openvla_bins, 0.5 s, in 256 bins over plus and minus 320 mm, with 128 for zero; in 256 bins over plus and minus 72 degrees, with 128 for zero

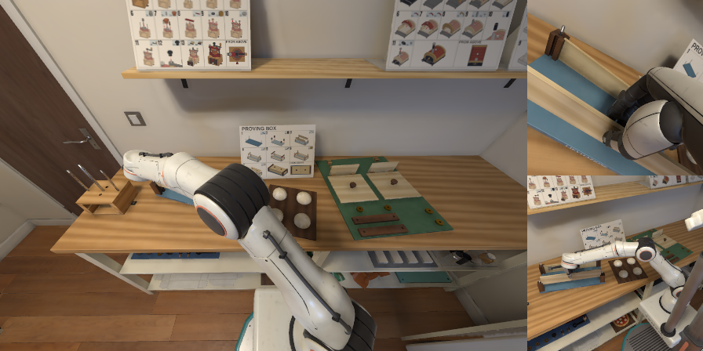R -352 50 817, 2 69 72, 30 -69 66, 3, tips 21 55 176, 34 79 178, 9 79 177, -14 60 80, -31 59 72. Base. Head 0 44. Camera 1615, 0 -72 -69

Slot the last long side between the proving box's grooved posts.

128 130 130 128 128 128 0 128 128 128 128 128 128 128 128 128 128 128 128 128 128 128 128 128 128 128 128
